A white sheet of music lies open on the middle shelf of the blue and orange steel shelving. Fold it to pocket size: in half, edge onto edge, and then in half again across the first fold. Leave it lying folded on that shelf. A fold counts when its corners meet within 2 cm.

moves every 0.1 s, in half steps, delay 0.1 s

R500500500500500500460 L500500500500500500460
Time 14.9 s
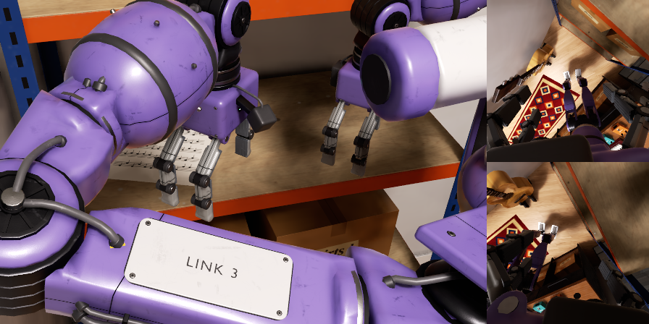C539 R553654453500600500552500586128e630572480 L493631403500600500551500586128e459580327

R498524504498506502460 L498496506502508502460
R492562510496516508460 L492490516508522506460
R492582514494524510500 L486486524512532508500
R494580510494526512460 L482486528514532508500
R498574508494524512460 L478488536518530506460
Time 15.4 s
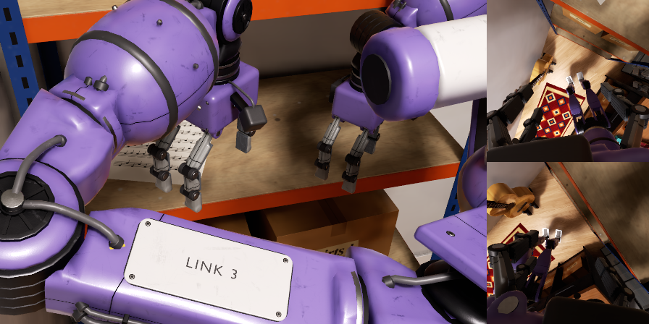C539 R552669455493600497565507576096e630574481 L490628408496600509568496573106e458581327

R500568502494524512460e534590522 L478496544522528504460
R500562500494524512460e544612520 L479506556524526502460
R502556498494524512460e538588506 L479516568526524498460
R504538500496518508460 L485514556520516498460
R502516498500508504476 L492510524510506500460
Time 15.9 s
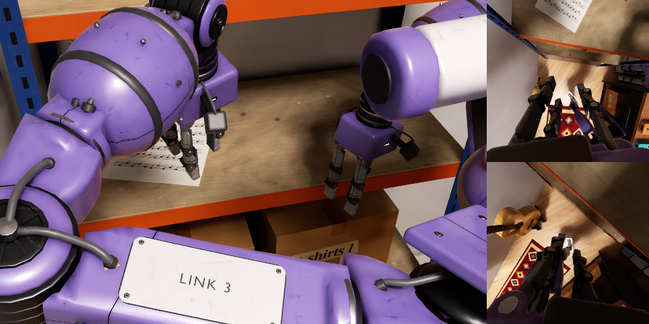C539 R553685456483598493578518560009e639596484 L485630423500596529583484553020e456589327

R498500498
R502500498500500500500
hold
hold
hold
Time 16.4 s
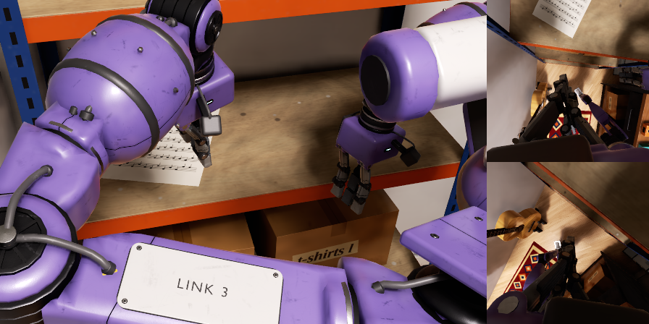C539 R552685456482598494578518560000e639596484 L485630423500595531583483553000e456589327

hold
hold
hold
hold
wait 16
R502534494494506512500e532534492 L492516540512508500500
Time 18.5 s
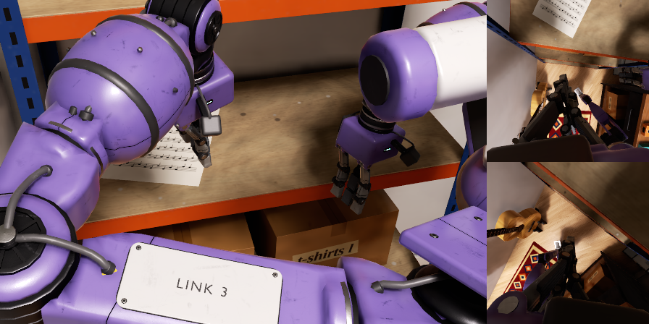C539 R552685456482598494578518560000e639596484 L485630423500595531583483553000e456589327

R506564490486512524500e566576473 L487530580526516500500
R518566496482514526500e588576457 L483540596530518500500
R526552502482516526500 L481540598532518504500
R532536504482518526500 L477534596534516508500
R540532508482520524500 L477540592534514510500
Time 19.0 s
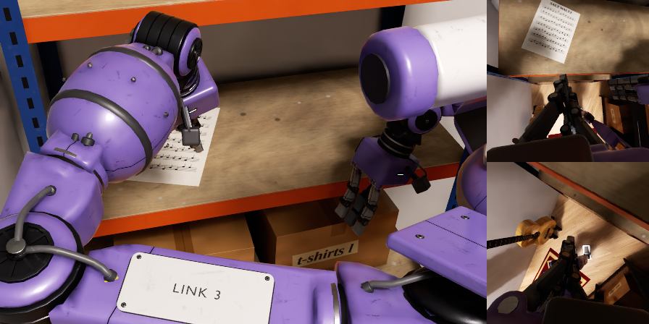C539 R558700455458589483578545544000e662613471 L480639448505584555591473533000e456603334

R542528514484522524500 L473538590534512512500e504554524
R542526518484524524500 L471536590534510514500e506550524
R538526520488526524500 L469532586534508518500
R536528524490526522500 L471530584534506520500
R530530528492528522500 L475526584534504520500
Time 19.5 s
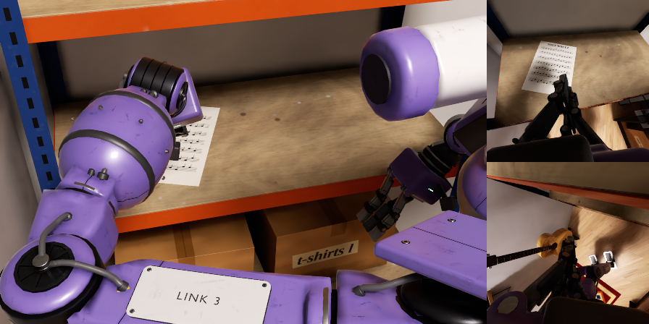C539 R569707460435574485572567519000e681622449 L472649472501564577596479516000e458618342

R526534530494530522500 L477522588532502518500
R520536532496530522500 L485510594532498514500
R514536532498526522500 L491500600530494510500
R508524520500516512500 L499488600526486502500
L503480594524478492500
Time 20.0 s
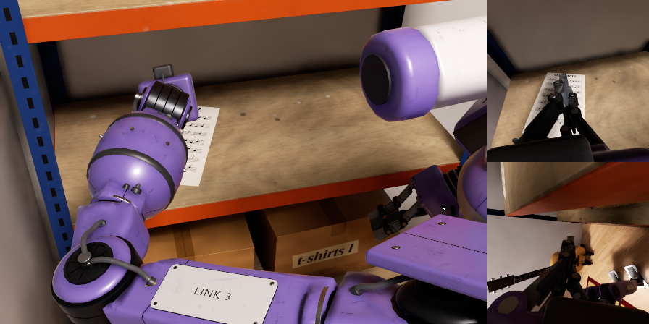C539 R574716467420560500560580500000e686640427 L469650498493540591598484515000e467632359

L503480580520474484500
R500500500500500500500 L501484564514474480500
L498484548512474476500
L496488538510472474500
L492498528506472474500
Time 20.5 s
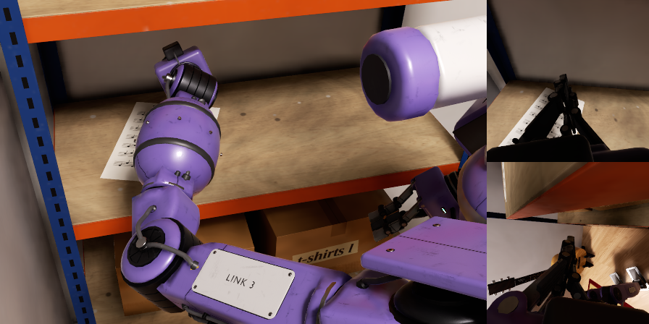C539 R574716468420560501560580500000e686640427 L469646515478532592586462534000e482642375

L490504522506474474500
L488508514504476472500
L490512508502476472500e528504524
L490518504500478472500
L488524500500478472500
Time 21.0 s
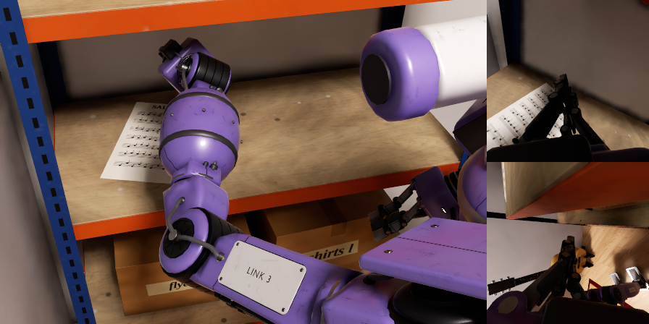C539 R574716468420560501560580500000e686640427 L466649519467538587564441550000e491644383

L488532494498480470500
L488538490496482468500
L488542484494484468500
L488548478492488468500
L488550474492492468500
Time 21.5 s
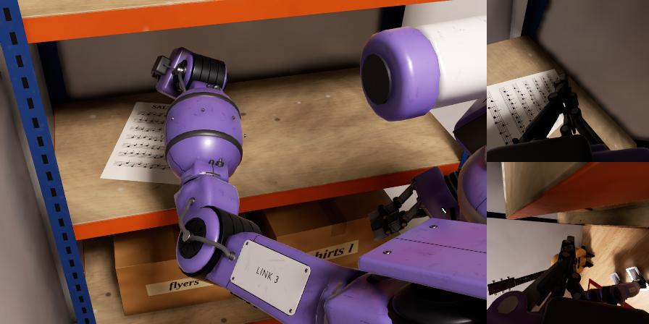C539 R574716468420560500560580500000e686640427 L463660515467552579535429561000e494646385

L488550470492496466500
L490546464492502466500
L492542460494508466500
L492532458498514466500
L490520456504516468500
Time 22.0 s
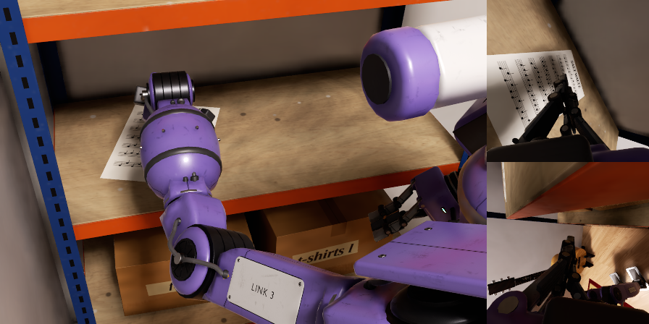C539 R574716468420560500560580500000e686640427 L460672505489564576513425565000e491650380

L490508454508518472500
L490496458512520476500
L494492474508514486500
hold
R502500500 L502500502500500500500
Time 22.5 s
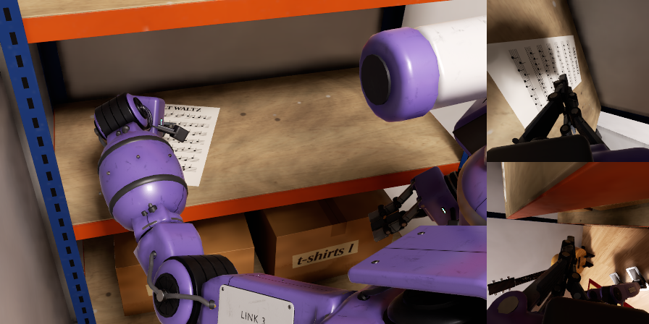C539 R574716467420560501560580500000e686640427 L458672497510559580508419558000e487653373

hold
L500500500
hold
hold
hold
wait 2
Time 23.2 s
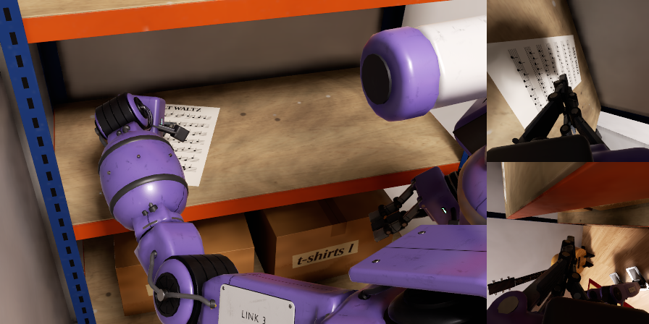C539 R574716467420560500560580500000e686640426 L458672497510559580508419559000e487653373

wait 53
Re498522478
R498500500e493552448 Le494498496
Re487566434
Re477572432
Re469576428
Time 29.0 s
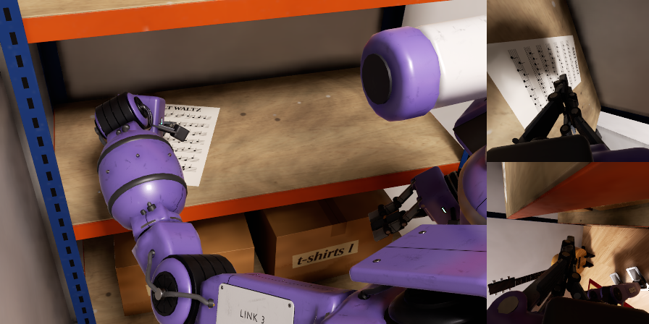C539 R574716467420560500560580500000e683653413 L458672497510559580508419558000e487652373

Re457578432
Re453572438
Re445570443
Re439568445
Re432566453
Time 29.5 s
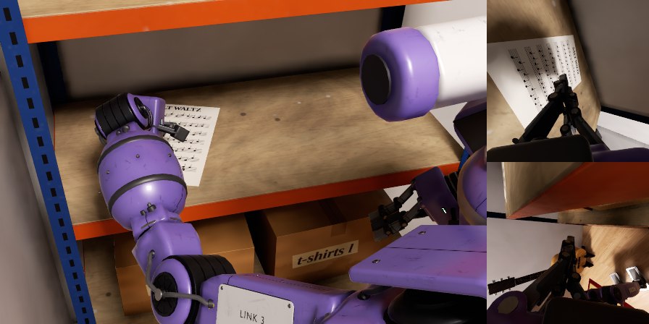C539 R574716467420560501560580500000e669673396 L458672497510559580508419559000e486653372

R498500502e426562459
Re422558465
Re416554469
Re430542479
hold
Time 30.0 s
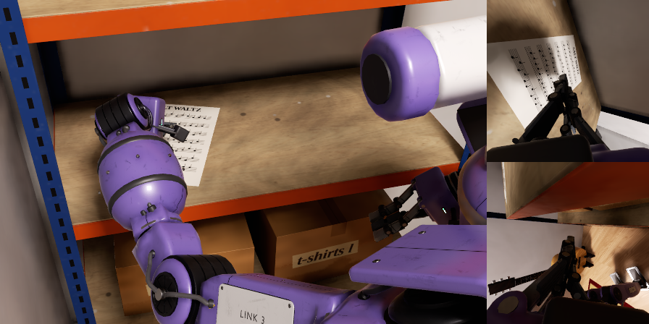C539 R574716467420560501560580500000e648688387 L458672497510559580508419558000e486653372

R500500500
hold
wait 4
L500500500
hold
hold
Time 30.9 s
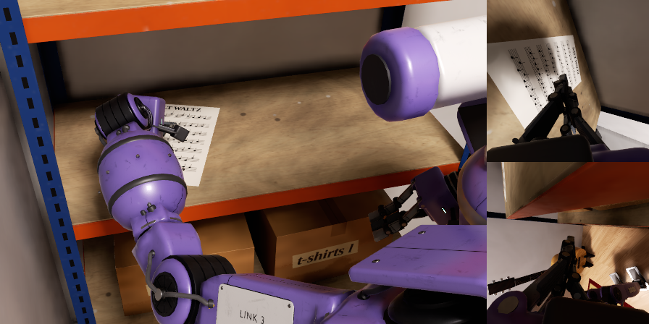C539 R574716467420560500560580500000e648688387 L458672497510559580508419559000e486653372

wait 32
R502502502 L496536504
R504504504 L494570508
R506506506 L494580508500498500500
R506506506 L494562508
R506506506 L498548502
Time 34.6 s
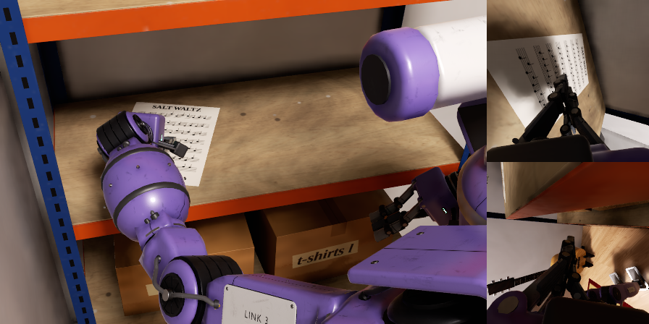C539 R575717468420560500560580500000e648688387 L457686499510559580507419558000e490655374

R506506504 L500532500
L500524500
L500518500
L500512498
R500500500
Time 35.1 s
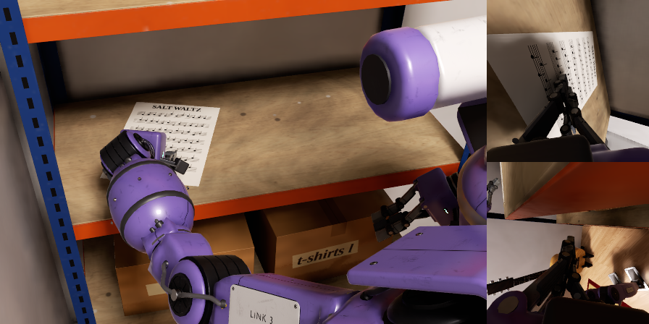C539 R576718469420560500560580500000e648688388 L457694499509559580507419558000e492657375

hold
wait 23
L500502500
L508502500498504500500
L524502500496512500500
L540500500494518500500
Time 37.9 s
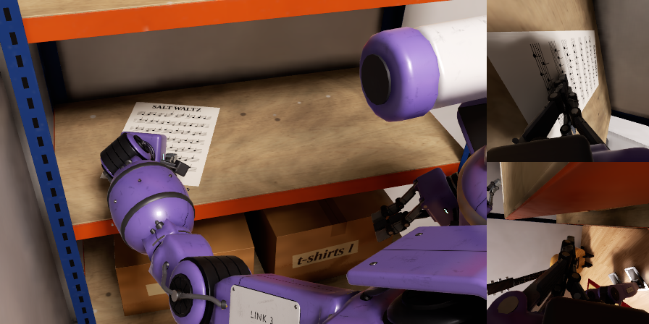C539 R576718469420560500560580500000e648688388 L458694499511560579509420559000e492656376

L548502500492522502500
L556502499490524502500
L560502497488526502500
L564504497488530504500
L566504497488532504500
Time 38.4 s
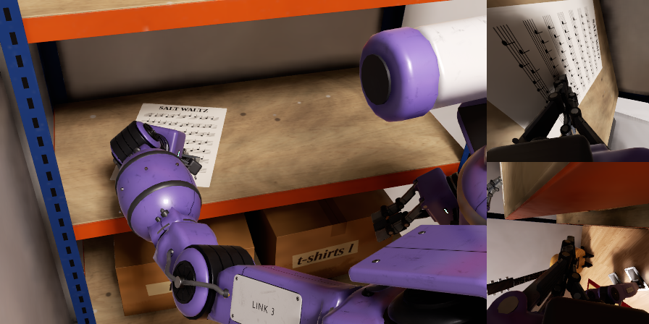C539 R576718469420560500560580500000e648688388 L473694498527567570524425562000e493653380

L568506497488532504500
L568506497490532506500
L566504497490530506500
L562506495488530508500
L560506493490530508500
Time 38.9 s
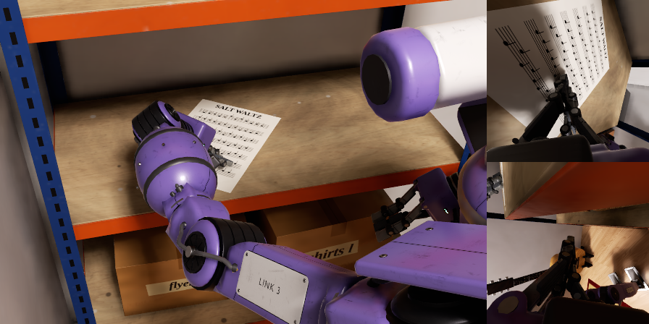C539 R576718469420560500560580500000e648688388 L491694497541574553546433558000e497647387

L554506489490530508500
L550506485490530508500
L548506486492528508500
L550506485492528508500
L550506483492530508500
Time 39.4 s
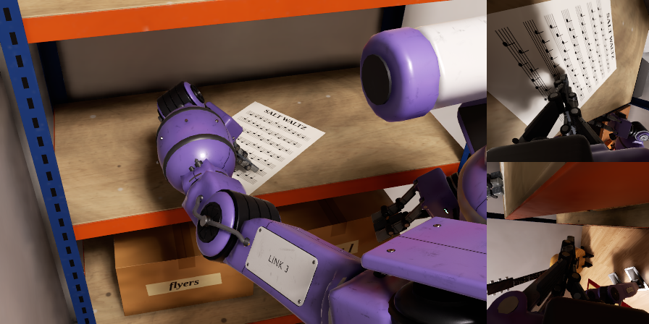C539 R576718469420560500560580500000e648688388 L506694494547581535566441547000e502642393

L550506483494530510500
L550506483494530510500
L548506482494530510500
L548506482494530510500
L548506480496530510500
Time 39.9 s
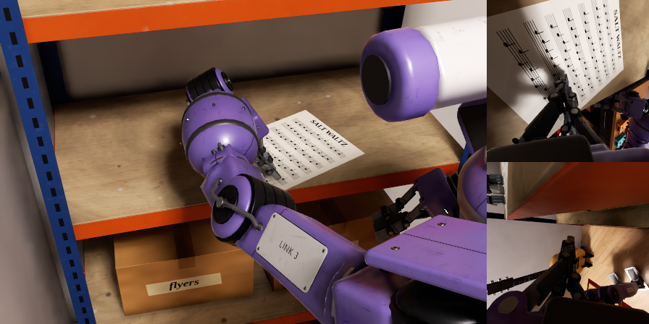C539 R576718469420560500560580500000e648688388 L519694489547587517582450528000e507640397

L548506480496530510500
L538506484498522508500
L518506492498510504500
hold
hold
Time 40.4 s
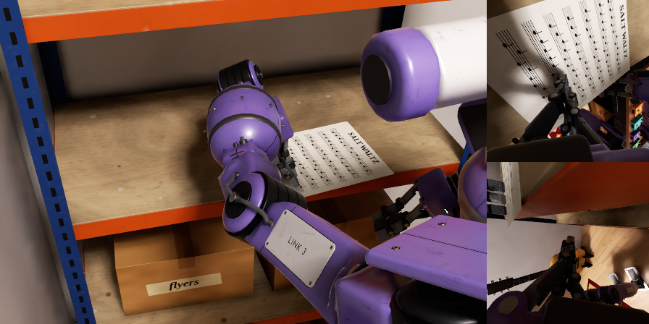C539 R576718469420560500560580500000e648688388 L528694485543590506589456513000e510641398

hold
hold
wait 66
L500490502500498500500
L498482506500494500500
L494486516500488500500
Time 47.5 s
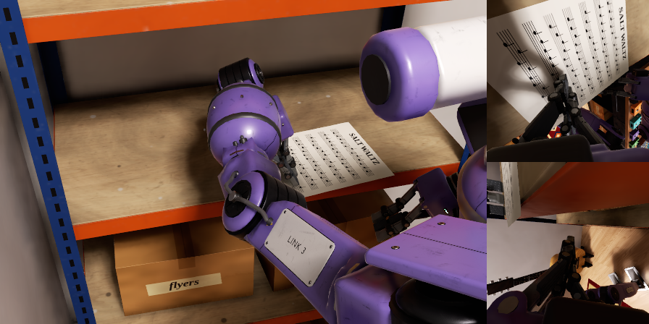C539 R576718469420560500560580500000e648688388 L528692486543590507589456514000e509640398

L492496526500482500500
L492502530500478500500
L494504530500480500500
L496512520500486500500
R500500500 L498516510
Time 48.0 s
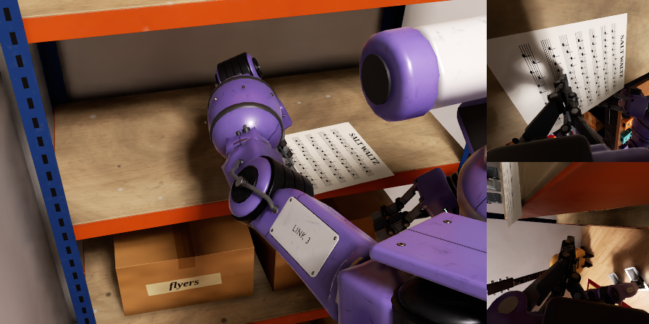C539 R576718469420560501560580500000e648688388 L526693493542590514585456529000e512636401

L498516502
L500510502
hold
L500508500
L502508494500504500500
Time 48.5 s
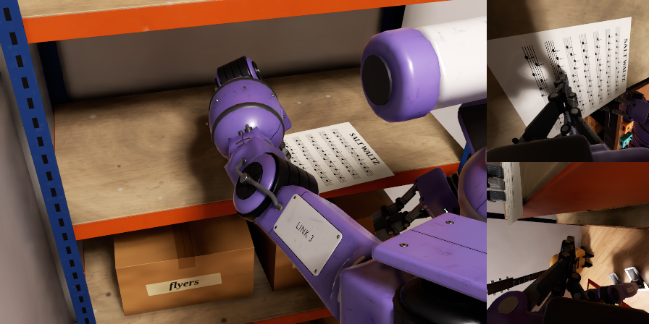C539 R576718469420560501560580500000e648688388 L526694493542590514585456529000e513636401

L504508486500510500500
L506508478500516500500
L506508474498520502500
L506508470498522502500
L506508470498522500500
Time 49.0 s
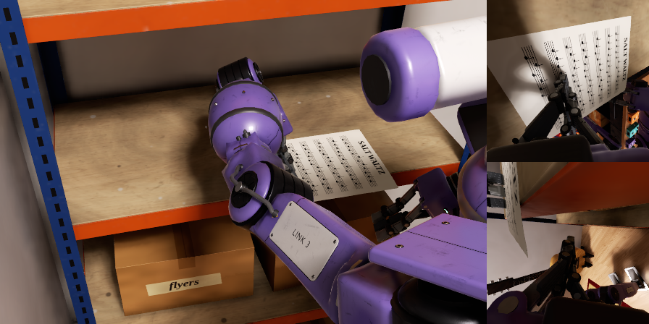C539 R576718469420560500560580500000e648688388 L527694488543590508589456516000e511639399

L504508480498516500500
hold
L500508496
hold
L500508496500500500500
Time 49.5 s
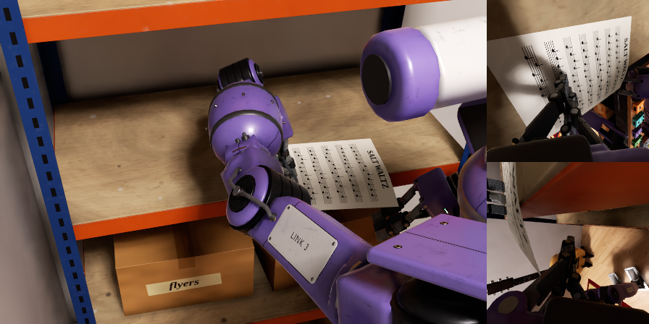C539 R576718469420560500560580500000e648688388 L528694486543590505589456510000e511639399

hold
hold
hold
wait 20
R480474502500500504500
R458448502500500508500
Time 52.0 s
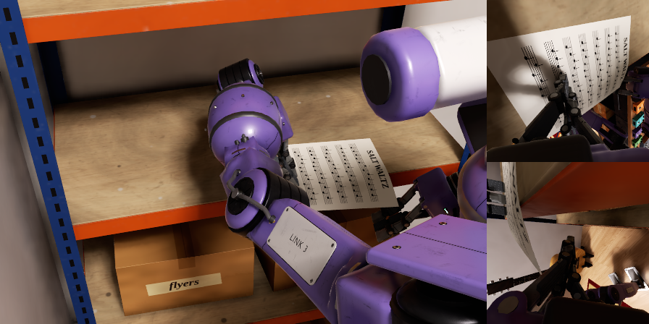C539 R576717469420560500560580500000e648688388 L528694486544590506589456510000e511640398

R454438500500500508500
R460440500500500506500
R470440500500500506500e492506520
R478440500500500506500e494504522
R482444500e498502524
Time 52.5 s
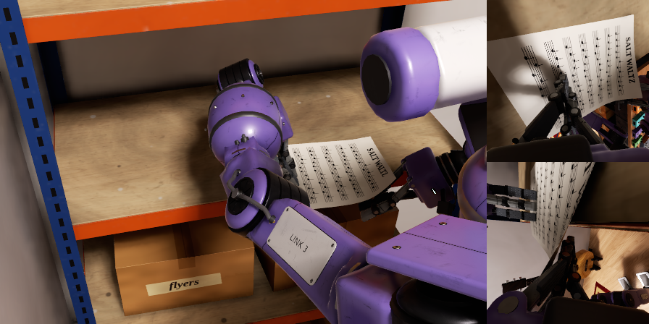C539 R565700469416555501555584500000e646690394 L528694486544590506589456510000e511640398

R480452504500498504500 L496508498498498500500
R464472522500488504500 L474508498500492494500
R446492543500480502500 L450508499502484490500
R439502553500476500500 L438508501502480488500
R439502551500474500500e457502608 L440508503502478488500
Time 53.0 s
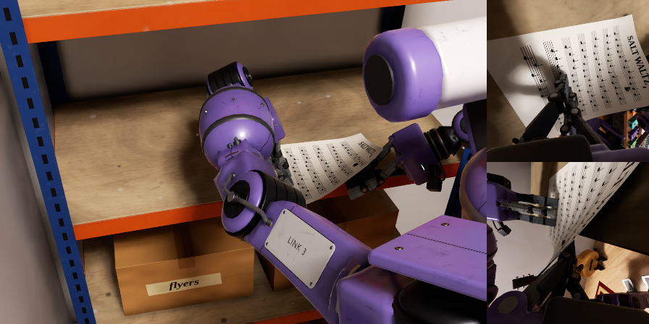C539 R555692475416553492553585505000e642691415 L521694485548587510586451517000e507640396

R441500549500476500500 L448508503502478490500
R441498549500476500500 L450508501502480490500
R443498551500476500500 L452508502504480488500
R443498551500476498500 L454508504504478488500
R442496547502476498500 L460508504504478490500
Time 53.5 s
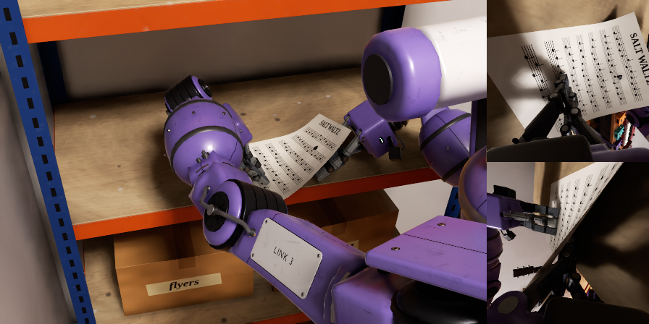C539 R539692489420552471549585517000e628687443 L508694487555581523574441531000e501641393

R444496547502478500500 L462508504506478490500
R446496545500478500500 L466508504506480490500
R444496545500476500500e425464571 L470506506506480490500
R444494545502476500500 L472506508506478492500
R448490539502478498500 L476506506508480490500
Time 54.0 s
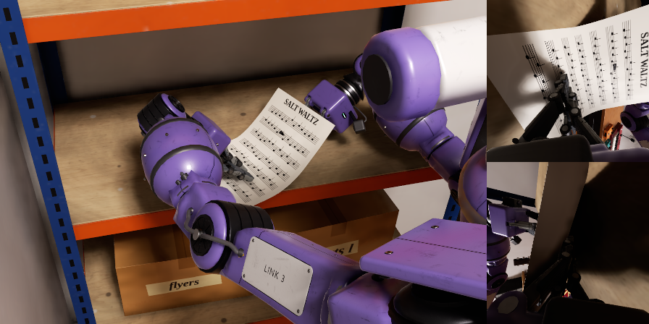C539 R523690502429552452543585529000e609677464 L499694488556573538561432541000e497647387

R458472514502488498500e468460544 L484506502512488484500
R466458488e498478520 L492508500516496480500
R466458472e498496504 L498506498518498478500
R460464466 L498506498516500480500
R454478460 L498506498510500488500
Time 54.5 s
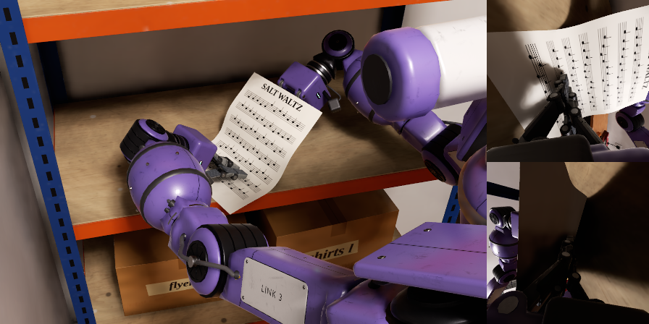C539 R512681501434554448542584533000e603672470 L496695489564557551545418535000e497651384

R450484461
R450496463
R458506466 L500504500500500500500
R482520486
R508530508
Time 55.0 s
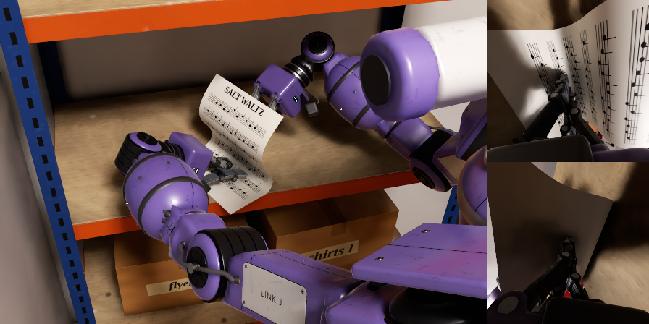C539 R499680491434554448542584533000e597674468 L496695489567553553541415533000e497652384

R530538524
R536536528
R522522518
R506508506
hold
